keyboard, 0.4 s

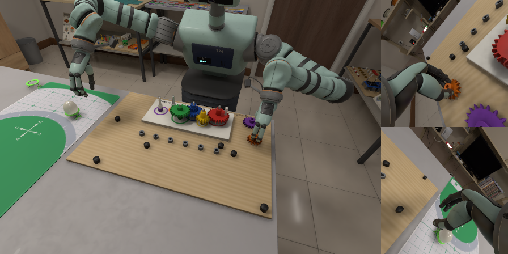R -319 356 556, 0 100 0, -29 0 -96, 28, tips 13 19 105, 20 60 105, 5 60 105. L 224 449 460, 0 100 0, 29 0 96, 11, tips 13 -27 105, 21 -50 105, 5 -51 105. Base. Camera 482, 2 67 74, 100 -3 0

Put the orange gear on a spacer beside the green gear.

L> a33 r56 w18 e1 x11
